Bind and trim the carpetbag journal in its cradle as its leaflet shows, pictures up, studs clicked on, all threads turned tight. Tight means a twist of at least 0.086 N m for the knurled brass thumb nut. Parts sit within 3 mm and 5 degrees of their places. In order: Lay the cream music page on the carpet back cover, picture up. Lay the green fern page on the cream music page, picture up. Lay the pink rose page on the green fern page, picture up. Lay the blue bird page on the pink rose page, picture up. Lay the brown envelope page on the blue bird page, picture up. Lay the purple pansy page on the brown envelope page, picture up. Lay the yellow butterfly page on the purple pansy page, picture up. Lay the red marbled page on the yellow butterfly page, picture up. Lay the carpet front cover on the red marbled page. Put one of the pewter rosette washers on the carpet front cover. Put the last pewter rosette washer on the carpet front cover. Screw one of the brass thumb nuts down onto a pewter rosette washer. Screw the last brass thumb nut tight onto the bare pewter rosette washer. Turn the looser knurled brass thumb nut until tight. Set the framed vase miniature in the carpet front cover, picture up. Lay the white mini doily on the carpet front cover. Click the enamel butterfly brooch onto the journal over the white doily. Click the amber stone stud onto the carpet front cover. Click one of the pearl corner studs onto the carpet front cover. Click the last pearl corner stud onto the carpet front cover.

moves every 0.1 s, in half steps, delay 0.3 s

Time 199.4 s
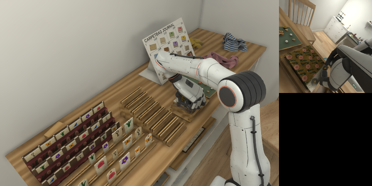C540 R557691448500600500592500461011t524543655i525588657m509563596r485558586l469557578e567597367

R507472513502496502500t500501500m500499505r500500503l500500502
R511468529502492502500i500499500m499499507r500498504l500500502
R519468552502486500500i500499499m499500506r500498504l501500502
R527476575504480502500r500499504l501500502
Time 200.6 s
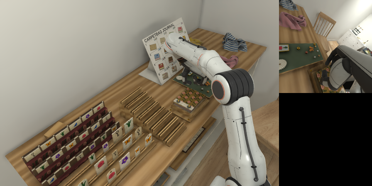C540 R570684487497600499600503497010t524544655i525589657m509561605r486557594l469556584e568605382

R531542597506470499500
R525534579506474499500
R517524556506482499500
R511514535506488499500
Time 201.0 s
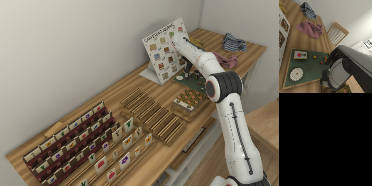C540 R578692510498600497598502522010t524544655i525589657m509561605r486557594l470555584e569617397

R504506518506494499500
R501500506
hold
hold
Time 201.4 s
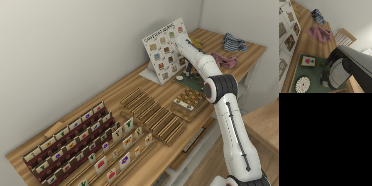C540 R582697521500600499594501533010t524544655i525589657m509561605r486557594l470555584e570626404

hold
hold
hold
R498496496
hold
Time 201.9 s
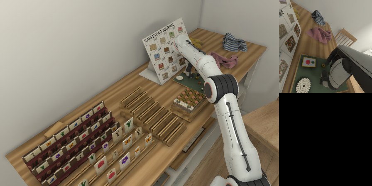C540 R582698522500600500594500534010t524544655i525589657m509561605r486557594l470555584e570625404

hold
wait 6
R506504501
R514510505
R519516508
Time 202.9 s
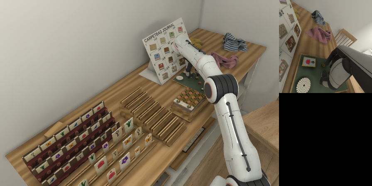C540 R581697522500600500594500534010t524544655i525589657m509561605r486557594l470555584e570625404

R519518508
R514518505
R506514503
R502510498
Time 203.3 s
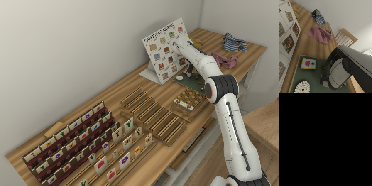C540 R584700524500600500594500534010t524544655i525589657m509561605r486557594l470555584e571627405

R502508498
hold
hold
hold
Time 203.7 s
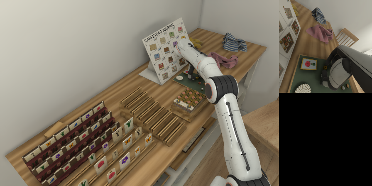C540 R586704524500600500594500534010t524544655i525589657m509561605r486557594l470555584e571628406

Rt501505499i501495500
hold
Rt500504500i500495500
Rt500502500i500495500
Rt500502500i501495500
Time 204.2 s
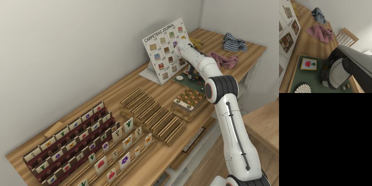C540 R586704525500600500594500534006t524547655i525587657m509561605r486557594l470555584e572628406

Rt500499499i500499499
Rt500501499i500498498m500500498r500501498l500500499
Rt500504498i500496497m500500495r500500496l501501496
R500494496t501505498r500500496
R500490496t501506498i501495498m500500495r500500496l501501496
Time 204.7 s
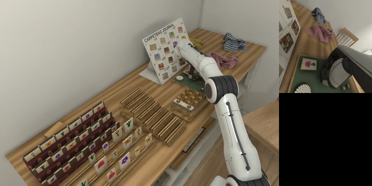C540 R586704525500600500594500534002t525549655i526583657m509561605r486557594l470555584e572628406

R500484498m500500496r500500496l501501497
R500478498m500500496r500501496l501501497
R500476498i501495498m500500496r500501496l500501497
R500480498m500500496r500501496l500501497
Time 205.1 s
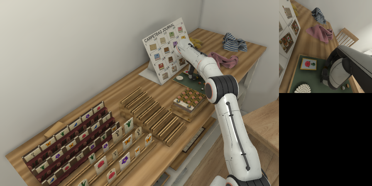C540 R586704524500600500594500534001t525549654i526582656m509562600r486557589l470556580e572628406

R500488498m500500496r500501496l500501497
Rm500501496r500501496l500501497
Rt500504499i500496499m500501497
Rt500502499i500498500m500502499r499502499
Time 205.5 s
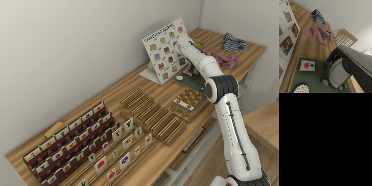C540 R586700524500600500594500534001t525550654i526582656m509562594r486558584l470558576e572627406

Rm500501502r499501501l501499502
R498496496498496500500m500500503r499501502
R495492493496490502500m500499503r500500503l501499502
R491488491492482503500
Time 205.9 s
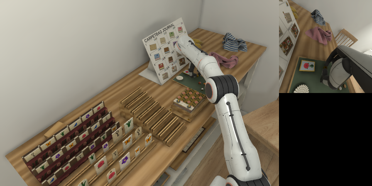C540 R586699524500600500594500534002t525549654i526582657m509563590r486559581l469559573e572627406

R487484487485474505500
R484482482481464506500
R478478478479456506500i500497498m500500501l500500501
R474476475479450508500t501503499i501496498
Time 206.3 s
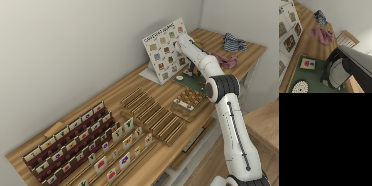C540 R585698523499600497591502541002t525549654i526582657m509562594r486559584l470558575e572626405

R472478473479448508500t501504499m500501499r500500498l500500499
R475480471481448508500t501505498i501495498m500501497r500501497l500501498
R475480469481448510500m500501496r500501497l500501497
R475482469483450510500t500506498i501494498r500501497
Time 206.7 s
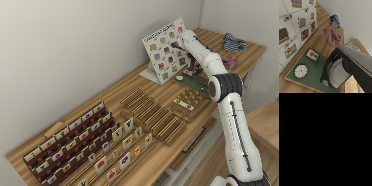C540 R580694518499598480574514566002t525549654i526582657m509562594r486560584l469558576e573623403

R475482469485450511500m500500498
R475484467485448511500l501501499
R475484465485446511500r499501499
R473486465487448513500
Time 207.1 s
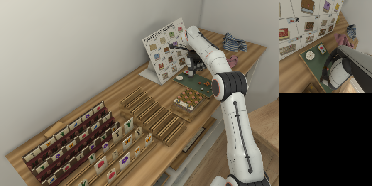C540 R574691512504594466541529586002t525550654i526582657m509564591r486560581l469559573e575619400

R473486463489448513500
R475486463489448513500
R476486461491448513500
R476490461491448513500
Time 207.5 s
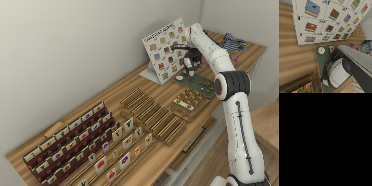C540 R569688505513591460502541591001t525550655i526582657m509563590r485561580l469560572e576616397

R474488459491448513500
R474488459492448515500
R476490460494446516500
R478490458494446516500
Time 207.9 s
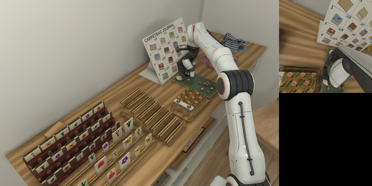C540 R564685497522589460462545581001t525550655i526582657m509563590r485561580l469560572e577614395

R478490458494448518500
R478490458494448518500
R478492456496448518500
R478492456498450518500
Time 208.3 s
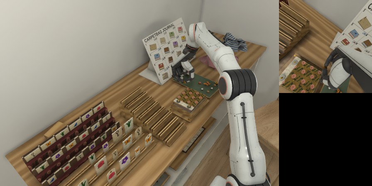C540 R559684489528590468429542556001t525550655i526582657m509563590r485561580l469560572e577611392

R478492456498450520500
R480494456498450520500
R480496456498448520500
R482498456500448520500
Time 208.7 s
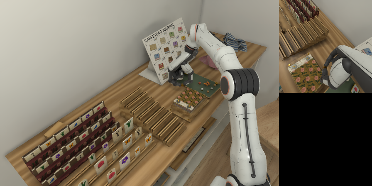C540 R554682481528594479408532522001t525550655i526582657m509563590r485561580l469560572e578609390

R482502458500450520500
R484504460500452520500
R486510460502452520500
R489514465502456518500
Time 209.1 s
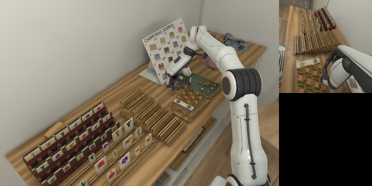C540 R549682473520598490403518484001t525550655i526582657m509563590r485561580l469560572e578607387

R491516471500462516500
R494514477499470512500
R498512484499480508500
R499508490498488504500
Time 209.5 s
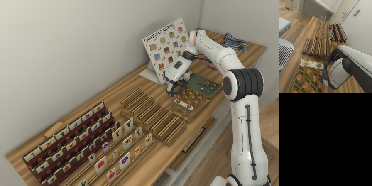C540 R545684466507600499413505450001t525550655i526582657m509563590r485561580l469560572e577606385

hold
Rt501504498i500496498m500501499
Rt501503499i500497499m500500501r500500501l501499501
Rm500499503r500499502l501499502
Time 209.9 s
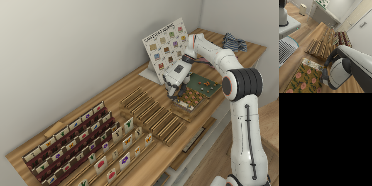C540 R543686463499600501423500436001t525550655i526582657m509563590r485561580l469560572e577607386

Rt500503499m500499504r500499503l501498503
Rm500499504r500499503
hold
hold
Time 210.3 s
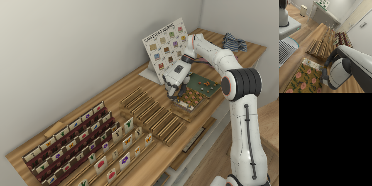C540 R543687463500600500423500436002t526550655i525582657m509563591r486561581l469559573e577607387

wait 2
R503498494
R505498490
R507500489
R507502487
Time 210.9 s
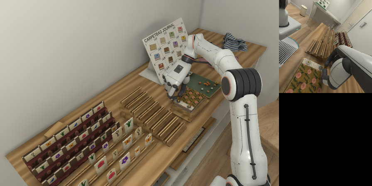C540 R543687463500600500423500436001t525549655i526582657m509562594r486559584l469558576e577607387

R505502490
R503502494
R500502498
hold
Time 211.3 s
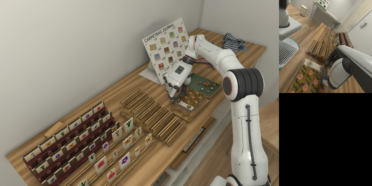C540 R544687461500600500423500436001t525549655i526582657m509562594r486559584l469558576e577606385

R500500498
R500500498
hold
R500500498
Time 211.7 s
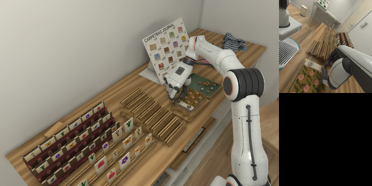C540 R545688460500600500423500436001t525549655i526582657m509562594r486559584l469558576e578605385

hold
R500502496
hold
hold
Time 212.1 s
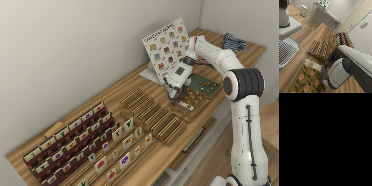C540 R545688460500600500423500436001t525549655i526582657m509562594r486559584l469558576e578606385

R500500498
R500502498
R500504498
hold
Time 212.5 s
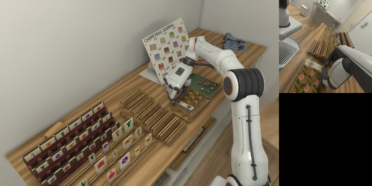C540 R545689460500600500423500436001t525549655i525582657m509562594r486559584l469558576e578605385

R500502498
hold
Rt499503499i501496498l501500501
Ri501496497m500501499r500500499l501500500
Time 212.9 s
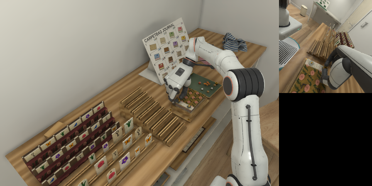C540 R545689460500600500423500436001t525549655i526582657m509562594r486559584l469558576e578606385

Rt499504498i501495497m500501498r500501498l500501499
Rt500505498m500501497r500501497l500501498
Rt500507498i501493497l500501498
R500500500502502500500t501510496i502490495m500500498
R502500500502508500500r500501498
R502500500500526500500m500501498l500501499
R504500502500548500500
R506500501502572500500
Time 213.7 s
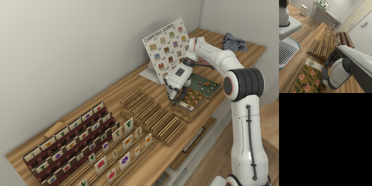C540 R545690460500600500423500436001t525550654i526581656m509563591r486560581l469559574e578605385

R506500499502590500500
R506500499502596500500
R506500497504596500500
R506500497504590500500
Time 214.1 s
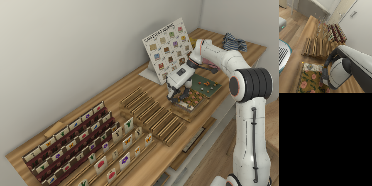C540 R545690461501600499406500466001t525551654i526581656m509564589r486561580l468560572e580601377

R506500497504578500500
R504500496506570501500
R502500496506564499500
R503500494504552498500
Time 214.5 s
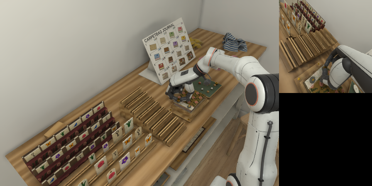C540 R546690461500600498407501536001t525551654i526581656m509564589r486561580l468560572e582592357

R502500496502544498500
R502502496502540498500
R502502496502538498500
R502502496500540498500
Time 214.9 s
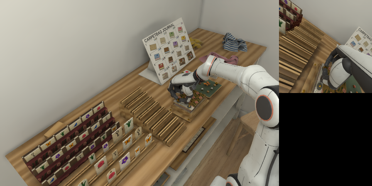C540 R546689460500600499434500575001t525551654i526581656m509564589r486561580l468560572e582590343

R500500496500540498500
R500502496502536498500
R501502494502536498500
R501502494500536498500
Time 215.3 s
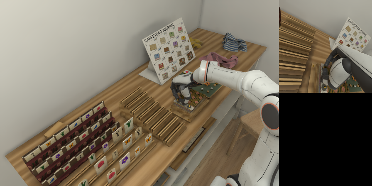C540 R547689460499600499461500592001t525551654i526581656m509564589r486561580l468560572e583589337

R500502496498536498500
R500502496498538498500
R500502496500544498500
R500502496500552498500
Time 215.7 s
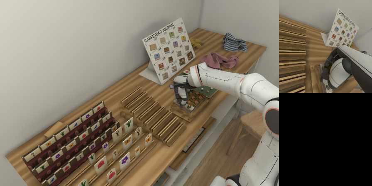C540 R546689460499600500487500599001t525551654i526582657m509564589r486561580l468560572e583589334

R500502496500556498500
R500502496500560498500
R498502496498574498500
R498502496498588498500
